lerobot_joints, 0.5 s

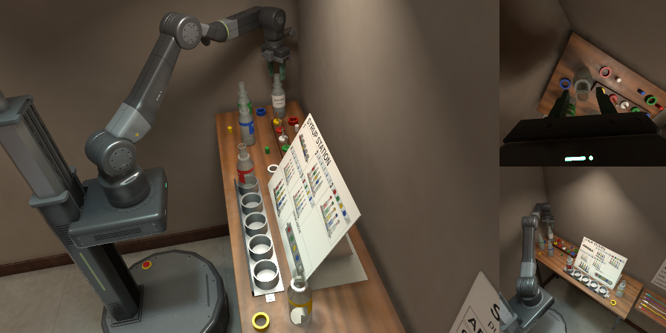R joints -38 61 32 0 87 4, 659 388 190, 0 0 -100, 57 -82 0, 50. Torso joints 501. Base. Camera 425 -963 892, 4 76 -65, 98 -15 -11
{"j1.pos": -38.1, "j2.pos": 60.8, "j3.pos": 32.4, "j4.pos": 0.1, "j5.pos": 86.6, "j6.pos": 3.7, "grip.pos": 45, "t1.pos": 501.1, "forward.pos": 0.0, "left.pos": 0.0, "turn_left.pos": 0.0}

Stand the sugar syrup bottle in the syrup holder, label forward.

{"j1.pos": -38.2, "j2.pos": 61.5, "j3.pos": 34.7, "j4.pos": 0.1, "j5.pos": 83.5, "j6.pos": 3.7, "grip.pos": 45, "t1.pos": 501.1, "forward.pos": 0.1, "left.pos": -0.1, "turn_left.pos": 0.0}
